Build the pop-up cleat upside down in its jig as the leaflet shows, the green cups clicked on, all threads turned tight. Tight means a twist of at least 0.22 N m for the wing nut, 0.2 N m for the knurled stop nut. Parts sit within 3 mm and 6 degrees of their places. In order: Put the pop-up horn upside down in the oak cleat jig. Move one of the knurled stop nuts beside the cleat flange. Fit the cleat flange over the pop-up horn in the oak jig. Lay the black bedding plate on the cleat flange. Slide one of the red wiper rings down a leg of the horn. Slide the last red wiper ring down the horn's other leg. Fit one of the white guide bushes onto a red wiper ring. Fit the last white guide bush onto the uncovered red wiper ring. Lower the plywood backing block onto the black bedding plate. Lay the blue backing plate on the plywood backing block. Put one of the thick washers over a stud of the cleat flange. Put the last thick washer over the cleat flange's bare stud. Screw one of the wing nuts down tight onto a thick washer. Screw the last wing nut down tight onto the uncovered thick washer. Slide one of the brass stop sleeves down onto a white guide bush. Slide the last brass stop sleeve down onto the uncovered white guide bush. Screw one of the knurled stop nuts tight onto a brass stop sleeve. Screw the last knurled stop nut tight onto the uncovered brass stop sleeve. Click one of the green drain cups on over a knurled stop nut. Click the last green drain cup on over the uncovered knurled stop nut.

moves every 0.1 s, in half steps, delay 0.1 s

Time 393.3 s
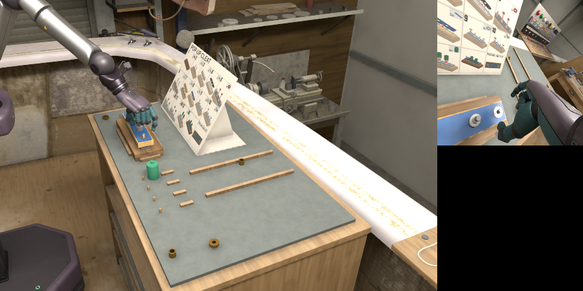C531 R437666556500600500593500464049t519504622i514594624m507543574r490540566l478539560e341567593

Rt498494499i501505499
Rt499497499i500502499
Rt499498500
hold
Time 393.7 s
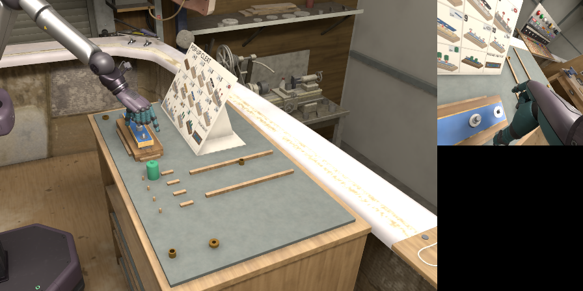C531 R437666556500600500593500464070t516489623i515605624m507543574r490540566l478539560e341567593

Ri500501500
Rt500506502i500495502
R499478508t500517501i500482502e494498515
R500454520t500515501i500484501e483492527
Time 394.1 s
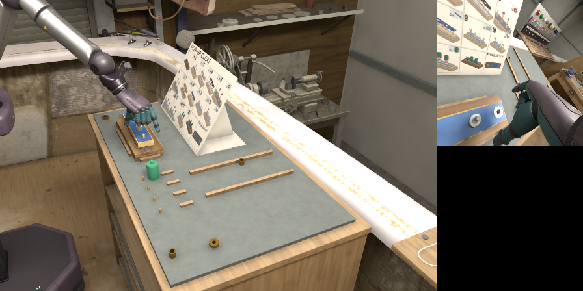C531 R437666556500600500593500464070t515489623i515605624m507543574r490540566l478539560e341567593

R501446559500504500500t500510500i500489500
R503458605500508500500t500510500i500490500
R503476645500510500500t500512500i500488500
R504488666500512500500t500511500i500489500
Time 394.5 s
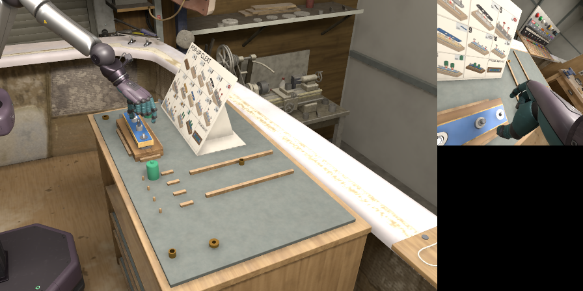C531 R438660563500600500593500462043t515506625i515585626m507543574r490540566l478539560e338567600

R504494674500512500500t500509500i500488500
R505496675500512500500t500508500i500495500
R507496674500512500500t500509500i500494500
R507496674500512500500t500501499i500494499
